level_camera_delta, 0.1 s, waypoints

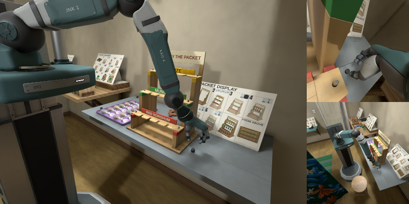R 202 374 582, 1 99 16, 100 0 -8, 31, tips 15 24 124, 23 69 126, 6 70 125. Base. Camera 446, 1 33 95, 100 -4 0

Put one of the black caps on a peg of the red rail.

R500508502500501500498t500502500i500498500m500500500 B500500499
